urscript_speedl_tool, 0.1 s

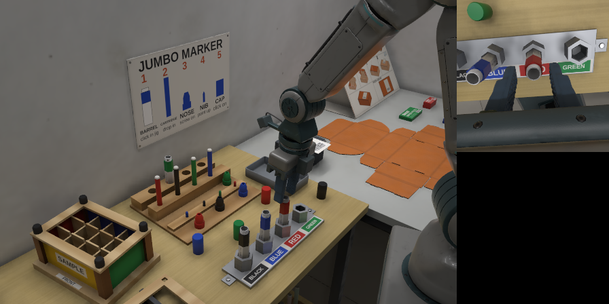R 127 537 767, -8 100 6, 67 0 75, 36. Camera 652, 0 49 87, 100 0 0

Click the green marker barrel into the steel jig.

speedl(in_tool([0.174, -0.022, -0.105, 0.00, 0.00, 0.00]), a=5)
rq_move(171)
